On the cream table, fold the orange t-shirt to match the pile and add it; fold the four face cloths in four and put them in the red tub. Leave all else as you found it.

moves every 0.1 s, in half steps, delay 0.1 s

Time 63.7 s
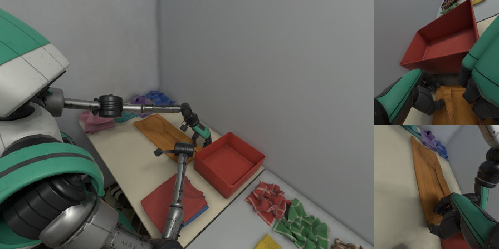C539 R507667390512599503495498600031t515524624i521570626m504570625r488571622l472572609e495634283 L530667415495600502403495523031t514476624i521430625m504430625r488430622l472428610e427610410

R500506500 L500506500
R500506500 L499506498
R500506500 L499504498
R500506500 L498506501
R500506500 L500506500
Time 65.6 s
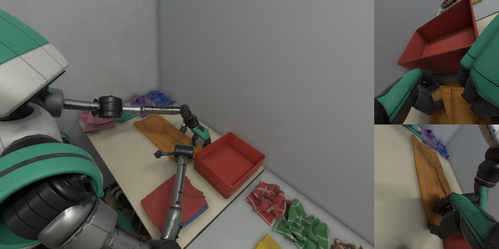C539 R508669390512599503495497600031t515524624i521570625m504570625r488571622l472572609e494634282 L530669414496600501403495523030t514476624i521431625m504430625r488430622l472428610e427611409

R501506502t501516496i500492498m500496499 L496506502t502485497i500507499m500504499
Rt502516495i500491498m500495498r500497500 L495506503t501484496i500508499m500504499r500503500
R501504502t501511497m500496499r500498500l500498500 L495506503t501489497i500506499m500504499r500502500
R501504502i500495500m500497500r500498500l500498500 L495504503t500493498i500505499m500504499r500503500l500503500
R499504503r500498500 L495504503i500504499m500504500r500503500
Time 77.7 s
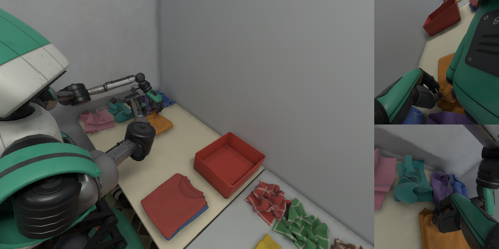C539 R439663461500600499494501600000t516543622i521557625m504556624r488553622l472555609e468604358 L464663480500600500405500532000t516458623i520443625m504444625r488449622l473446610e377616439

hold
hold
hold
R501492497 L503492496
R504484496 L504484496500498500500
R509470491 L507470492502494499500
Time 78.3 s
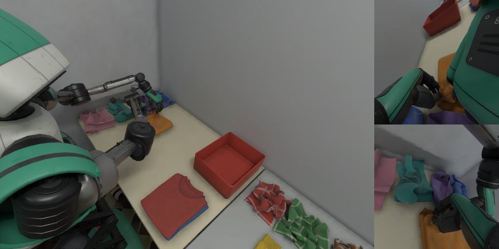C539 R439661461500600500495501600000t516543622i521557625m504556624r488553622l472555609e469603358 L464661480499600500405500531000t516458623i520443625m504444625r488449622l473446610e377616439

R512460487 L512460487502492499500e487488506
R516452483 L514454484500492500500
R518448482 L516450483500492500500
R521452479500500500500e541478484 L517452480500494500500
R521454479e540476482 L521452479
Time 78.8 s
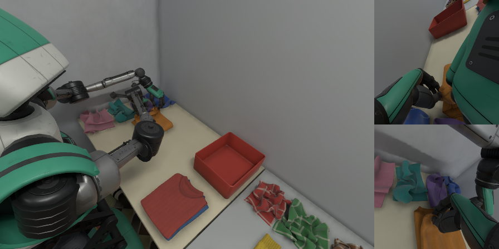C539 R443650457500600500495500600000t516543622i521557625m504556624r488553622l472555609e478599355 L467650476500600500403500525000t516458623i520443625m504444625r488449622l473446610e375613441

R525458474e541480480 L523456475499498498500
R528458471e544476476 L528458471
R535458462e548476471 L531460464
R539460458e551478463 L539460461
R546462453 L541460457
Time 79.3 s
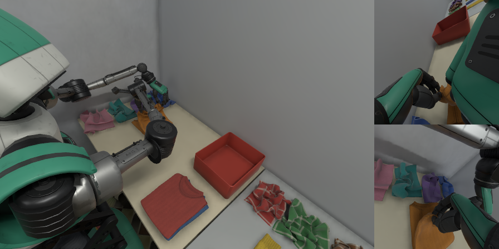C539 R450640449500600500495500600000t516543622i521557625m504556624r488553622l472555609e490594348 L475640469501600500403501524000t516458623i520443625m504444625r488449622l473446610e379611441

R547468452 L544468454
R547474452 L543476452
R546482453 L542484454
R546492453 L539490458
R544498454 L541494457500500500500
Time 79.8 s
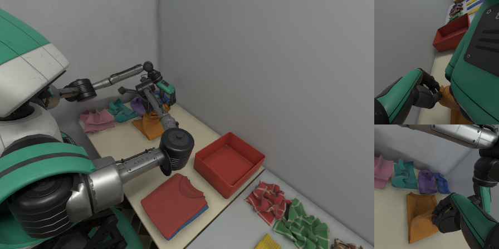C539 R462634437500600500495500600000t516543622i521557625m504556624r488553622l472555609e501593336 L485634457500600500403500524000t516458623i520443625m504444625r488449622l473446610e386610440

R544500454e535498449 L540500455
R544498454e534496447 L540500455
R546500453500500500500e531498446 L539500458
R544500454 L539498458
R544498454 L539498458
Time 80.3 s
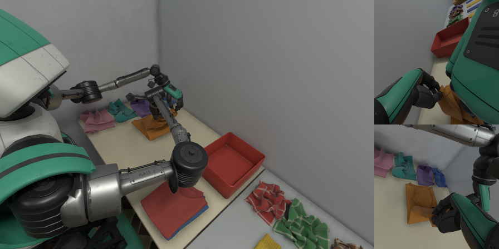C539 R473634425500600501495499600000t516543622i521557625m504556624r488553622l472555609e509593323 L495634447500600500403500524000t516458623i520443625m504444625r488449622l473446610e394610437

R542498454 L539500456
R541500457 L538500459
R539502458 L537498462
R539502458 L537500462
R539504458 L538504459
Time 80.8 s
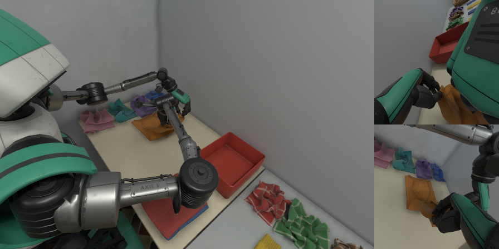C539 R484635414500600500495500600000t516543622i521557625m504556624r488553622l472555609e514593310 L505634436500600500403500524000t516458623i520443625m504444625r488449622l473446610e402610434

R541508457e510496448 L539508458
R543512456 L539512458
R543514456 L539514458
R540518455 L539518458
R538516459 L539516461
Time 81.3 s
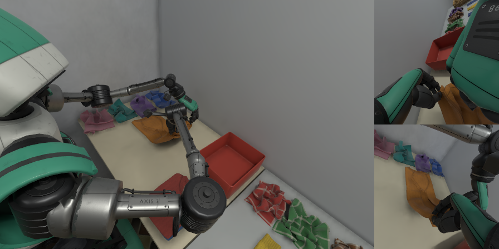C539 R494638403500600500494500600000t516543622i521557625m504556624r488553622l472555609e516594297 L515638426500600500403500524000t516458623i520443625m504444625r488449622l473446610e411610428

R537518462 L533516463
R531516469 L529514468
R525514474 L524514472
R517510480 L518510482e513494491
R511506486 L512506487e509494496
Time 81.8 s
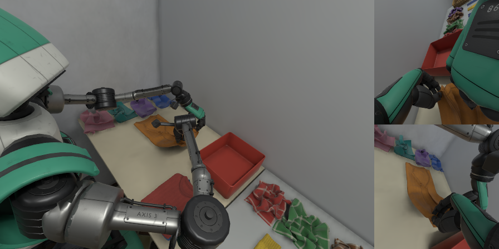C539 R501642395500600500494500600000t516543622i521557625m504556624r488553622l472555609e515595288 L522642418500600500403500524000t516458623i520443625m504444625r488449622l473446610e417609423

R506502495 L504502496
hold
hold
hold
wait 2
R494496505 L496496504
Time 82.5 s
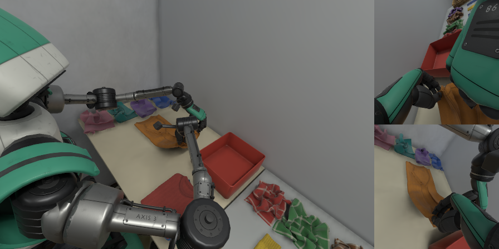C539 R502642395500600500494500600000t516543622i521557625m504556624r488553622l472555609e515595287 L523642418500600500403500524000t516458623i520443625m504444625r488449622l473446610e417609423

R486494512 L488494513
R476490523 L478490522
R469486531 L469488531498500501500
R462484541e502492548 L463486538
R457484544 L461488542
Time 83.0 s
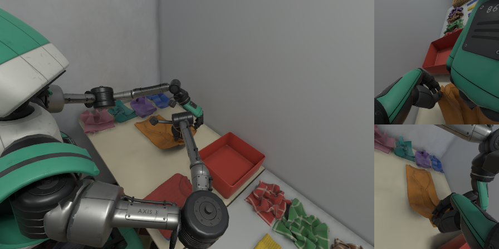C539 R496639401500600500494500600000t516543622i521557625m504556624r488553622l472555609e516594294 L517640423500600500403500524000t516458623i520443625m504444625r488449622l473446610e412610427

R457488544 L461490542
R459488543 L461490539
R460492540 L463492538
R461494539 L466496535
R461498537 L466498535
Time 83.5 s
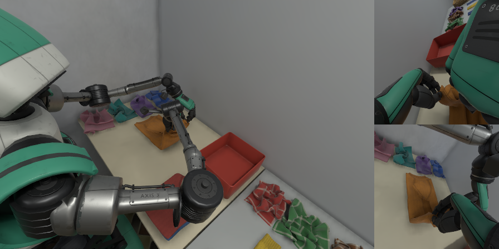C539 R486637412500600500495500600000t516543622i521557625m504556624r488553622l472555609e514594307 L508638433500600500403500524000t516458623i520443625m504444625r488449622l473446610e404611432

R461496539 L466498535
R461498539 L466496535
R461498539e486494547 L467498532
R461498537 L466500535
R462498537 L468500534
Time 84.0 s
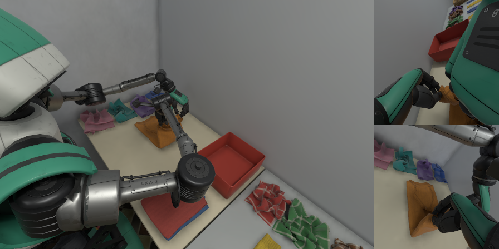C539 R477637422500600500495500600000t516543622i521557625m504556624r488553622l472555609e511594319 L499638442500600500403500524000t516458623i520443625m504444625r488449622l473446610e397612435

R462500537 L468500534
R464504536 L469504531
R464510536 L469510531e472498512
R466514535 L469516531
R466520535 L469520531
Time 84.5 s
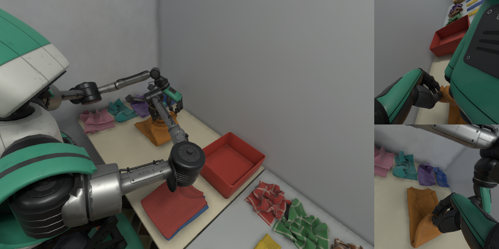C539 R468639431500600500495500600000t516543622i521557625m504556624r488553622l472555609e505595330 L491640451500600500403500524000t516458623i520443625m504444625r488449622l473446610e390612438

R467522532 L470522529
R469524531 L472522529
R469524531 L473522527
R470526530e473504531 L473524527
R470528530 L473526527
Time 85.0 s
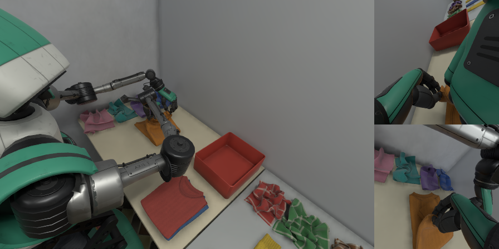C539 R460645439500600500495500600000t516543622i521557625m504556624r488553622l472555609e499597338 L484645458500600499403500524000t516458623i520443625m504444625r488449622l473446610e384614439

R470532529 L473532527
R470536529 L473534527
R476534523 L478532522
R480532519 L482530518
R485530514 L487528513
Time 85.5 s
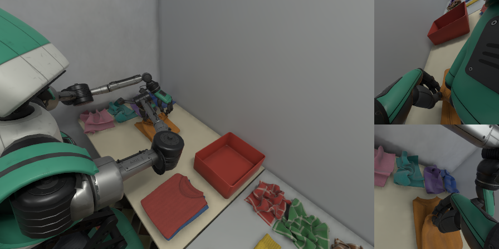C539 R453653446500600500495500600000t516543622i521557625m504556624r488553622l472555609e491601345 L479653464500600499403500524000t516458623i520443625m504444625r488449622l473446610e380616438

R487530511 L489528510
R490528507 L491526509
R494524505 L492524506
R496520504 L496520504
R497514504 L496514502
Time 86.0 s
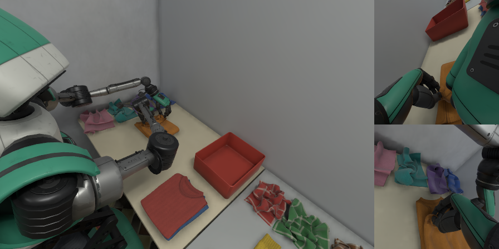C539 R451660448500600500495500600000t516543622i521557625m504556624r488553622l472555609e488604346 L476660466500600499403500524000t516458623i520443625m504444625r488449622l473446610e379618438

hold
R498500501
hold
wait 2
R500500500500498500500
R502500499 L500500500
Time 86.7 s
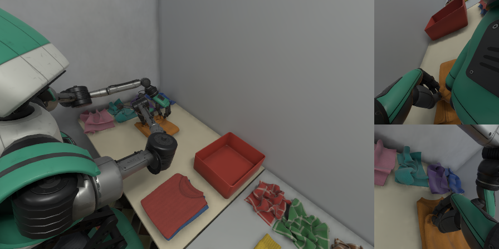C539 R451661448500600500494500600000t516543622i521557625m504556624r488553622l472555609e487604347 L476661466500600499403500524000t516458623i520443625m504444625r488449622l473446610e379618438

Rt501506498i500494498m500499500r500502500l500501500 Lt500493497i500507497m501502499r500498500l500498500
R502500499t500497501i500499500m500502501r500506500l500505500 L498500501500502500500t500502500i500501499m500499500r500494500l500495500
R500500500500498500500t499488502i500505500m500507501r500510500l500509500 L498500501502504499500t499511502i500495500m500494501r500489500l498489500
R503502501t499490502i500503501m500504501r500506500l500506500 L499500503502504499500t499509502i500497500m500497500r500493500l500495499
R503502501500496500500t500486501i500508500m500508500r500508500l500507500 L498500501500504500500t499512501i500491500m500492500r500491500l501493500
